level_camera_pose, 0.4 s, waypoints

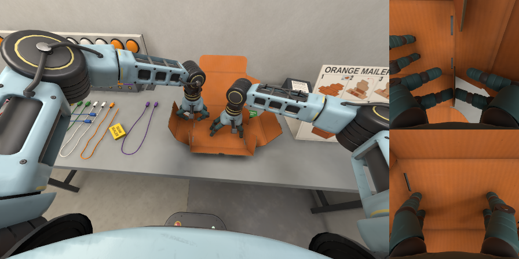R 144 487 355, 0 100 1, -100 0 6, 112, tips 19 -66 131, 19 66 131, -19 66 131, -19 -66 130. L -7 447 405, 0 100 10, -100 0 6, 36, tips 19 26 110, 19 -27 111, -19 -7 105, -19 7 105. Base. Head 4 53. Camera 501, 0 80 60, 100 0 0
R536622339500600501400500506112t500500500i500500500m500500500r500500500 L498612351500600510400500506036t500500500i500500500m500500500r500500500 B500500500 E500500

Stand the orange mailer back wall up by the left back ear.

R536624339500600500400500507101t499508503i500485504m500501500r500500501 L498617342500600509400500506036t500501500m500507494r500492493 B500500499
